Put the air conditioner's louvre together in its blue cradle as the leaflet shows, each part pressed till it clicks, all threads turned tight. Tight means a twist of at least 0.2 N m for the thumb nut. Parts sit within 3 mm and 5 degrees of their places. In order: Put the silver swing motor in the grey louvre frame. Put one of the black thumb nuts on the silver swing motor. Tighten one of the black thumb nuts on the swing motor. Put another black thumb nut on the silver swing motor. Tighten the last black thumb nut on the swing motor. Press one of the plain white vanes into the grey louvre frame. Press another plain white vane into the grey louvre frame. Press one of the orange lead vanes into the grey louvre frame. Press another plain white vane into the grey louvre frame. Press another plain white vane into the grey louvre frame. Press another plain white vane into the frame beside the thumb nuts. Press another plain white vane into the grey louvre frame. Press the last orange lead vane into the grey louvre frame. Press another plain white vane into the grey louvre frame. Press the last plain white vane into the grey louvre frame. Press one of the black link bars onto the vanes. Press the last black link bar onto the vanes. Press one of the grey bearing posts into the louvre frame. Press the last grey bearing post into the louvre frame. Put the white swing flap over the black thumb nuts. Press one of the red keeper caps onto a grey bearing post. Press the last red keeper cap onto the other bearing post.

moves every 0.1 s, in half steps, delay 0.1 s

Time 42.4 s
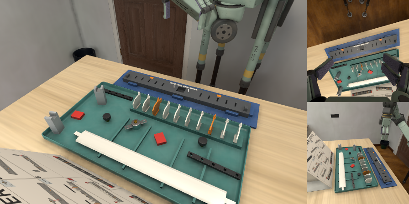C542 R523551398500600500574500433120e505531476

hold
B502497502
B508491506
B517482513
B525474519
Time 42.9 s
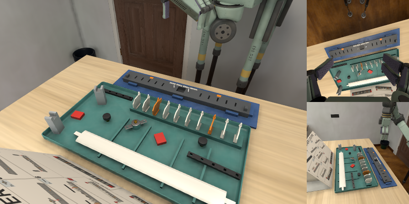C542 R521551396500600500575500434120e500531474

B531468523
B534465525
B536463526
B534465525
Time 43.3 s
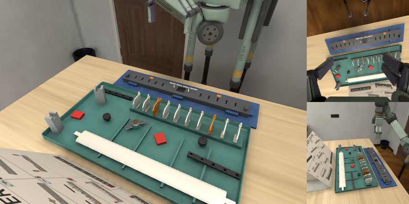C542 R510551390500600500579500439120e488531468

B531468523
B524475518
B517482513
B508491507
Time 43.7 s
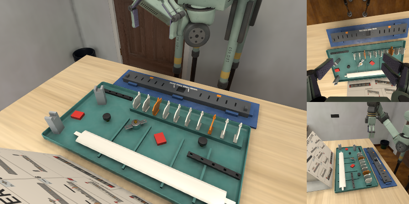C542 R499552382500600500583500444120e470531457

hold
hold
hold
hold
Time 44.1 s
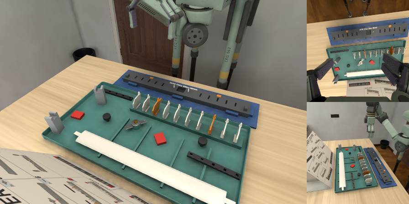C542 R500551382500600500583500445120e470531457

hold
hold
R497508495500504500496
R492520486500508500485
R487528471500514500500
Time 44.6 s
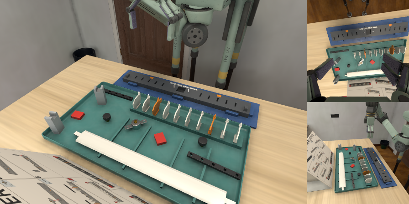C542 R499553381500600500582500443118e469531457

R483534459500518500476
R478540451500524500500
R476544447500526500479
R476548447498526501500e487524464
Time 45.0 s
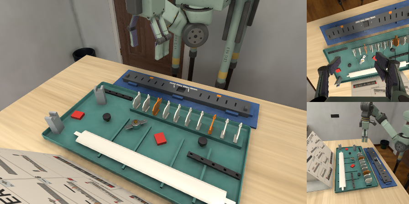C542 R495560372500600501573500431090e469532453

R476552447498526501478e483534459
R475556445498526501500
R475558445500526500481
R476558447500526500500
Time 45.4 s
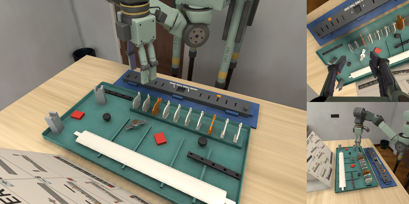C542 R489573360500600501557501418062e466538442

R477562449498526501483
R479564457498522501500
R485566467498516501500
R491568480498510501500
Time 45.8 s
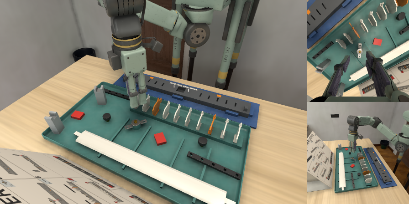C542 R485586350500600501543501410045e465543436

R495570491
R499564498
R500556500
R500532500
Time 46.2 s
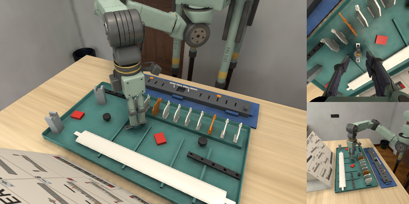C542 R485600349500600500541500409045e462549436

hold
R500500500
hold
hold
R503518501499502498500
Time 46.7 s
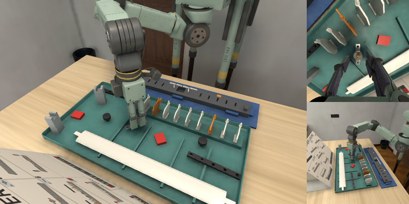C542 R484602349500600500541500409045e462550436

R503534501499502498480
R500528500
R500512500
hold
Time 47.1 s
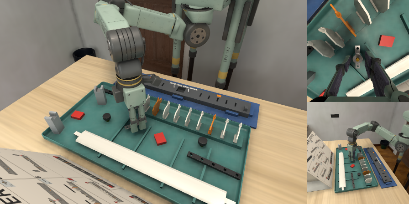C542 R485607349500600500540500408031e461552436

hold
hold
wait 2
R500470500500500500490
R501440502
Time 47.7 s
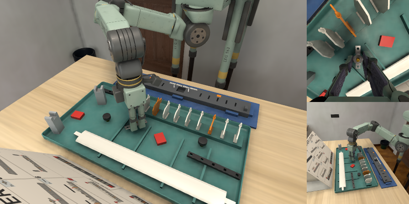C542 R485606349500600500540500408026e461551436

R510424510500506500500
R524426523500516500500
R545438546500530500500e505474527
R565458565500542500500e502482538
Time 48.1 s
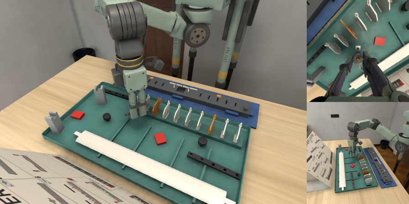C542 R488591353500600499533499406026e464544440

R578480578502550499500e495498541
R584498584504554498500e495498541
R585512586504556498500e490508537
R588522589501558497500e494506535
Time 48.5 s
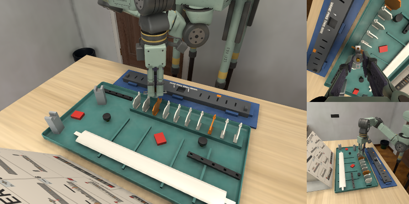C542 R505587369500600499497499400026e463543449

R583530583501554497500e494512526
R574534574501548497500e493514517
R557536556501536497500
R538534536502524499500
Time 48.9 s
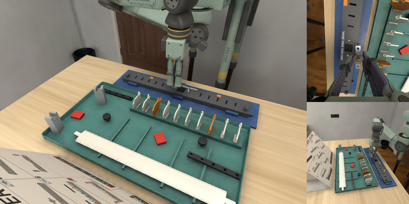C542 R521593386500600499461499408026e462545454

R518528517e495510498
R505522504501504497500e489526492
R500514500e488530491
Re492524489
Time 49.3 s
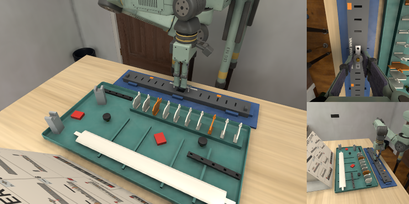C542 R524599389501600500454500411026e460548453

hold
hold
hold
R500502500
R500508500501500502500
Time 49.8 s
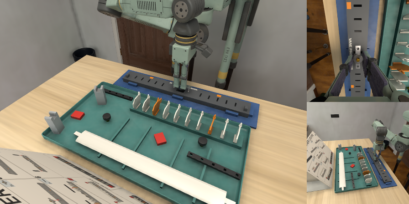C542 R524599389501600500454500411026e460550452

R501510502
R501510502
R500512500
R500512500
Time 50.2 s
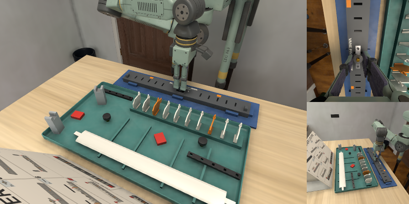C542 R525601389500600500454500411026e460550451

R500512500
R500512500
R500510500
R500506500
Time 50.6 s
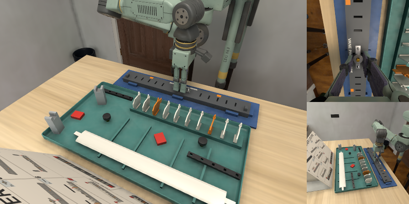C542 R524604389500600500454500411026e459551451

hold
hold
R500500500
hold
hold
hold
R500500500500500500510
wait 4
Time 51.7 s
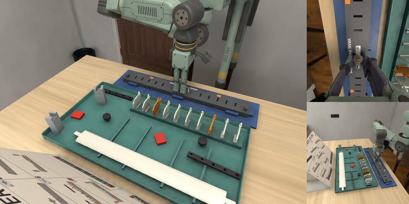C542 R524604389500600500454500411028e459551451

hold
hold
hold
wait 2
R497484499500498500500
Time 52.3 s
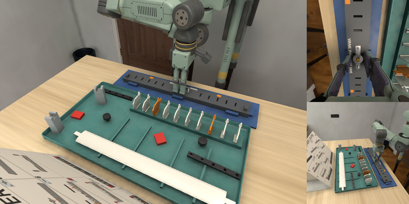C542 R524604389500600500454500411036e459551451

R491468496
R471458484500492500500
R446458472500488500500
R422462460500482500500
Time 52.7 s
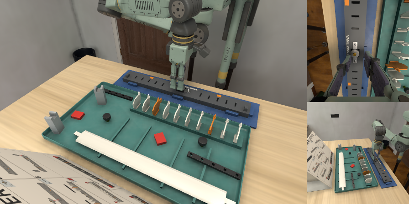C542 R519596386500600500459500409036e459551452

R405468454501478502503e494516506
R397476448501476502503e501494511
R396484447498476501500e503492505
R396492447498474501500
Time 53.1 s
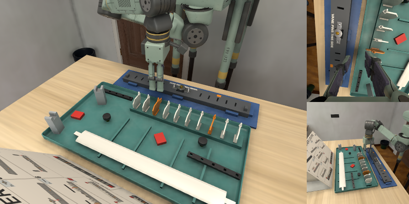C542 R500591377501600500473501404039e459553454

R396504447499474503500e497510486
R396516447499476503500e499510480
R395526448499476503500e500504479
R400538449498476501500e497514474
